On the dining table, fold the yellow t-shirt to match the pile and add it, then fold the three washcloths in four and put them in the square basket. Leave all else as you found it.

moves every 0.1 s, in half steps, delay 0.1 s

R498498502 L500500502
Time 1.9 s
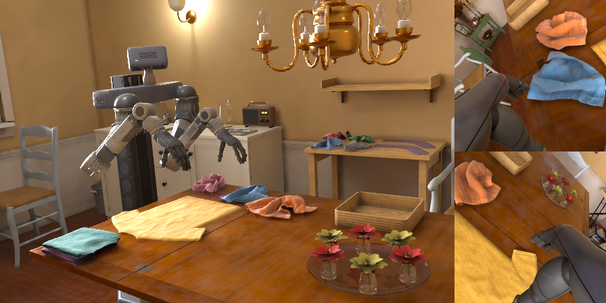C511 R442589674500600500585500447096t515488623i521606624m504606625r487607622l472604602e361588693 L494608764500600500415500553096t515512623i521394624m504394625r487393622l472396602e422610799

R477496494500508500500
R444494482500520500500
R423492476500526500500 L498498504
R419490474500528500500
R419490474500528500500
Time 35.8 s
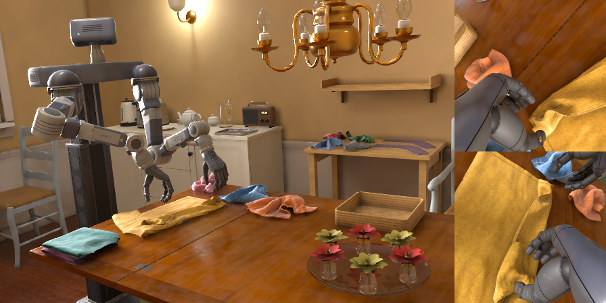C511 R421620673482597485583523550046t516516624i521577625m504577625r488577622l472579610e347536628 L474620708487598517434479572045t515483624i521423625m504423625r488423622l472421609e412596768

R508518499 L511520489505482506500
R500532496500498502500 L506534495
R494538497 L504538500
R493538495 L504540500
R497538494 L504540500
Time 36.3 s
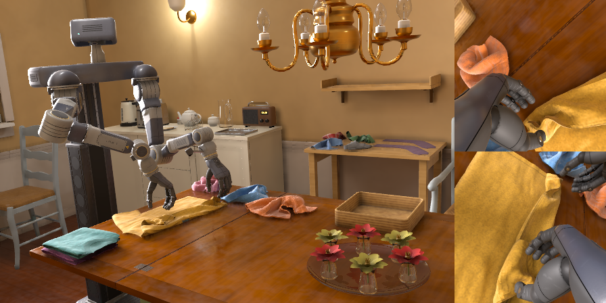C511 R422628672478596486581526553046t516516624i521577625m504577625r488577622l472579610e352539630 L476628705481597518428474564045t515483624i521423625m504423625r488423622l472421609e414595764

R497536492 L500538502
R491524491 L491524511
R487510487e486500497 L480508518
R484502484e483494496 L474500523
R484502484e486496497 L474500523
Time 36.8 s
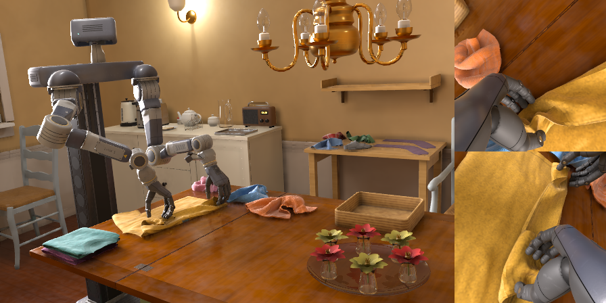C511 R421634669478597486581526553046t516516624i521577625m504577625r488577622l472579610e350543630 L474635708481597517428474564045t515483624i521423625m504423625r488423622l472421609e411596768

R486502483 L474502523
R486502483 L474502523
R484504486 L476502523
R486502485 L478502522
R491500493 L485500514
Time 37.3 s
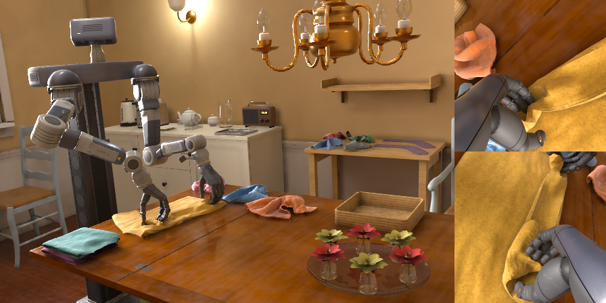C511 R417636664478597486581526553046t516516624i521577625m504577625r488577622l472579610e345543630 L467635714481597517428475564045t515483624i521423625m504423625r488423622l472421609e406598776

hold
hold
L500500502
hold
R498498498 L496500504
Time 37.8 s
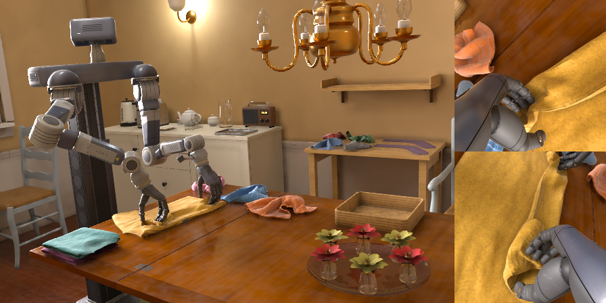C511 R416636663478597486581526553046t516516624i521577625m504577625r488577622l472579610e344543629 L466636714481597518428474564045t515483624i521423625m504423625r488423622l472421609e405598777

R491500491 L487500513
R484500484 L478502522
R482500482 L472504525
R482498482 L472504525
R482500482e484494498 L474506525
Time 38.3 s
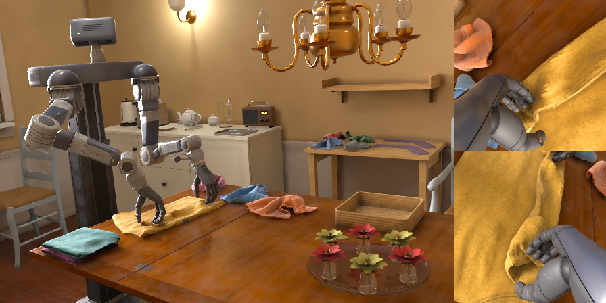C511 R413636659478597486581526553046t516516624i521577625m504577625r488577622l472579610e340543629 L461636719481597517428475564045t515483624i521423625m504423625r488423622l472421609e402599782

R482496482e484490498 L474502525
R483480488e479482496 L474486525
R483464492 L474470525
R483458494 L474464525
R483462494 L476466523
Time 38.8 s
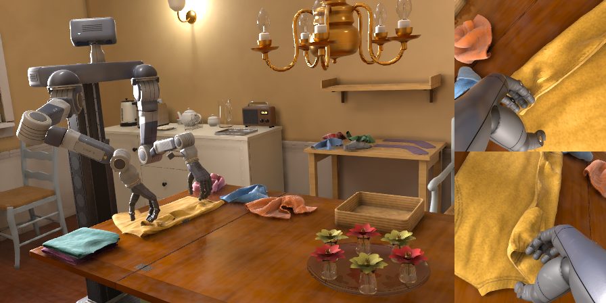C511 R408631655478597486581526553046t516516624i521577625m504577625r488577622l472579610e335539628 L454633725482597517428475564045t515483624i521423625m504423625r488423622l472421609e398598791

R490478497e471520507 L485480514
Re466560518
R500500502e468576525
Re473578531
Re478578537
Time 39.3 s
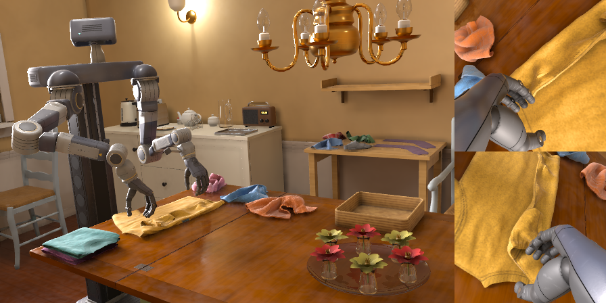C511 R407627654478597486581526553046t516516624i521577625m504577625r488577622l472579610e326547631 L452629727481597518428474564045t515483624i521423625m504423625r488423622l472421609e397598793

Re484574540
Re490572543
Re495572549
Re501568552
Re506564554
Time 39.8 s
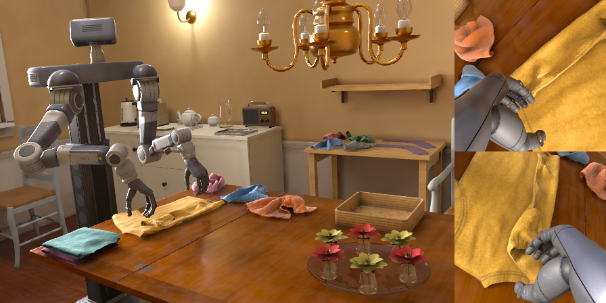C511 R407627654478597486581526553046t516516624i521577625m504577625r488577622l472579610e322567643 L452629727481597518428474564045t515483624i521423625m504423625r488423622l472421609e397598793

Re512560555
R500498502e516556557
Re520552558
Re524546558
Re526540556
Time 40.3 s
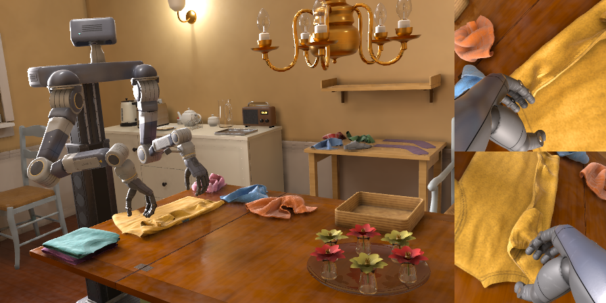C511 R407627654478597486581526553046t516516624i521577625m504577625r488577622l472579610e325584659 L452629727481597518428474564045t515483624i521423625m504423625r488423622l472421609e397598793

Re530534553
Re529530549
Re529524545
Re528520541
Re528516537
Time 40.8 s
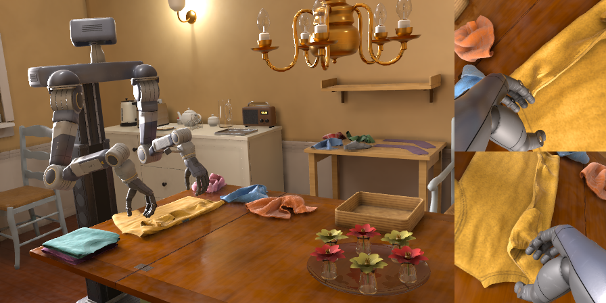C511 R407627654478597486581526553046t516516624i521577625m504577625r488577622l472579610e332593674 L452629727481597518428474564045t515483624i521423625m504423625r488423622l472421609e397598793

Re526512534
Re523510530
Re523508528
Re523506526
Re520504522
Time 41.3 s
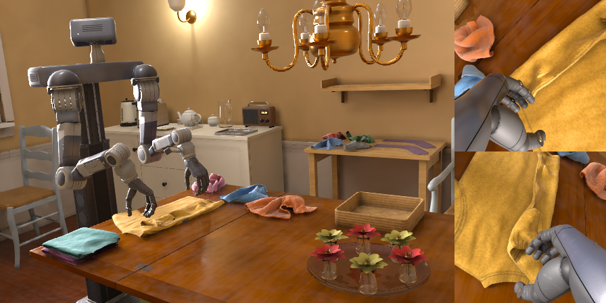C511 R407627654478597486581526553046t516516624i521577625m504577625r488577622l472579610e339597683 L452629727481597518428474564045t515483624i521423625m504423625r488423622l472421609e397598793

Re518504520
Re518502518
R496498504500502498500t499505500i500496500m500496500r500496500l500497500e514502521 L498498502t500496500i500505500m500505500r500505500l500504500
R487500513500512496500e495506533 L495498509498500498500
R480500524500520496500t500501500i500499500m500499500l500496500 L492498515496500496500t500496500i500505500r500506500l500504500
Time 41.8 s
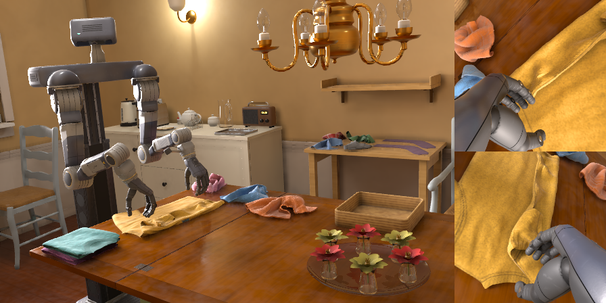C511 R406627655479597486582525551042t515519624i521575625m504575625r488575622l472578610e344598690 L452629728481597517428475564041t515482624i521426625m504425625r488425622l472423609e397598793

R477500531499524494500t501512498i500495499m500498499 L488498517496500496500t500496500i500504500m500504500r500504500l500504500
R475500531499524494500t500501500i500501500m500500501 L488500515496500496500l500504500
R477502529499524494500t501511498i500494500m500497500 L490500515496500496500t500501500i500501500m500499500
R479502528499524494500t500497501i500502501m500501501 L492500515496500496500t500490498i500506499m500502499
R477502529499524494500t500496501i500500501m500499500 L492500515496500496500t499498500i500501500m500501500
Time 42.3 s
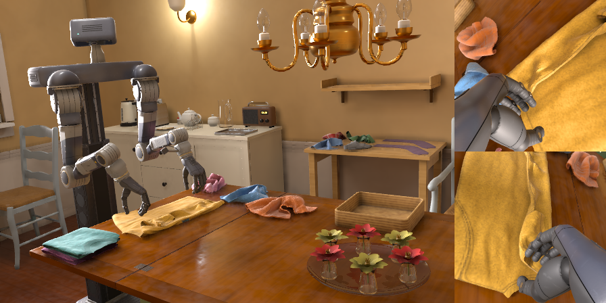C511 R400628662481598491593521531030t516527623i521571625m504573625r488573622l472575610e336599703 L449629732485598513427480565033t516478624i521431625m504429625r488430622l472428609e393597800

R477500529501524494500i500502500 L490500515497500494500t500491499i500505499m500503500
R475500529501524494500 L490498515497500494500t500503501i500498501m500499501
R475502529499524494500 L490498515496500496500t500503501i500497501m500500501
R477502529499524494500 L490500515496500496500e491488533
R477502529499524494500 L490500517496500496500
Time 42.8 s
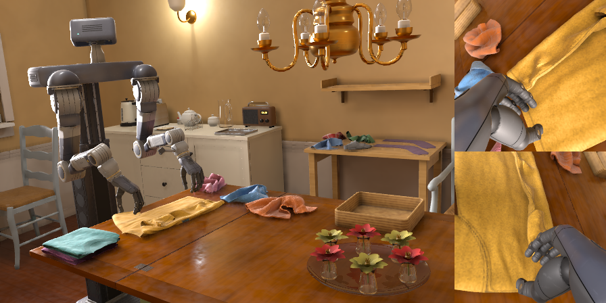C511 R394628670485599495599515509036t515522625i521573625m504572625r488573622l472575610e327596719 L447629735489599510426485566029t515475624i521431626m504430626r488430622l472428609e389594808

R477502531499524494500 L490500515496500496500
R477500531499524494500 L492498515495500494500
R477500531501524494500e463464554 L492500515
R475502529499524494500 L490500515498500496500
R475504529499524494500 L490500515495500494500
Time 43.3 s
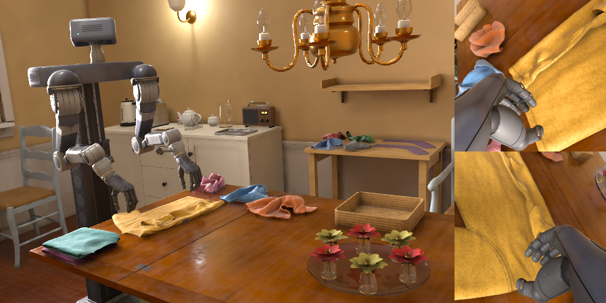C511 R388628679490600498598509485036t515522625i521573625m504572625r488573622l472575610e318588736 L445629739493600507426490566030t515476625i521431626m504431626r488430622l472428609e386590816

R477502529499524494500e465450550 L490500515495500494500
R477502531499524494500e455448535 L490500515496500496500
R477502529502524496500e455448533 L490498515496500496500
R477502529501524494500e459444532 L492500515498500496500
R477502529499524494500e461440532 L492502515498500496500
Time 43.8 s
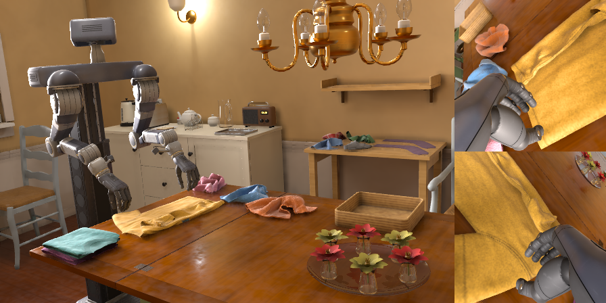C511 R382629686495600500593504463036t515522625i521573625m504572625r488573622l472575610e307574748 L442629743497600502425496567030t515476625i521431626m504431626r488430622l472428609e382585824

R475504529499524494500e471436533 L491500513496500496500
R479502526499520494500e485438534 L491498513496500496500
R488502515500512498500e498464522 L495500509
Re503490508
hold
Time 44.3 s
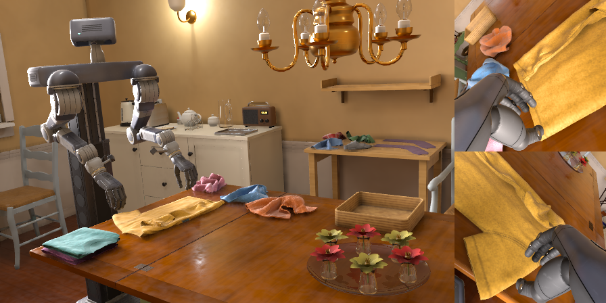C511 R377630693500600500585500447036t515522625i521573625m504572625r488573622l472575610e301559757 L440629746500600500425500567030t515476625i521431626m504431626r488430622l472428609e378580829

L500500498
hold
hold
R500500498 L500500498
hold
hold
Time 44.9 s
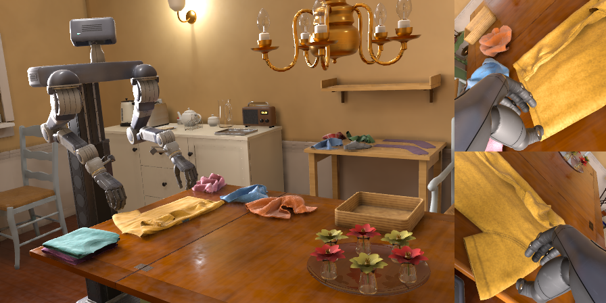C511 R377630692500600500585500447036t515522625i521573625m504572625r488573622l472575610e301559757 L441629746500600500425500567030t515476625i521431626m504431626r488430622l472428609e378580829

R500502500 L500502500
R500512500 L500512502
R502522500 L500522504
R502528502 L503526506
R502528502 L503528506
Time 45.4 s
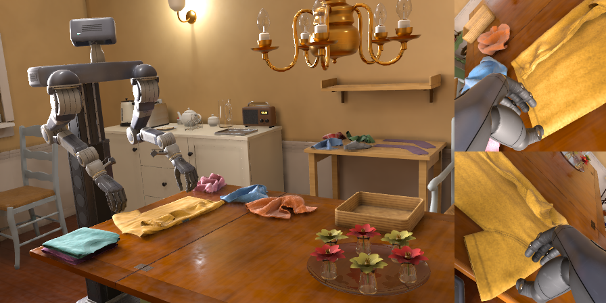C511 R377633692500600500585500448036t515522625i521573625m504572625r488573622l472575610e301560756 L441633747500600500425500567030t515476625i521431626m504431626r488430622l472428609e378580829

R502526500 L503528506
R502526500 L502526504
R500520502 L500518502
R500512500 L500510500
R500508500 L500508500
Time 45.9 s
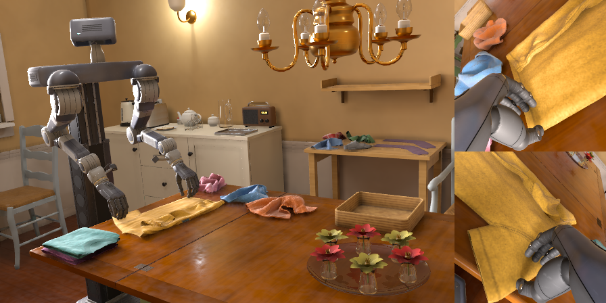C511 R378640693500600500585500448036t515522625i521573625m504572625r488573622l472575610e302563755 L441639748500600500425500567030t515476625i521431626m504431626r488430622l472428609e378579829

R500508500 L500508500
R500510500 L500508500
R500508500 L500508500
R498504500 L500506498
hold
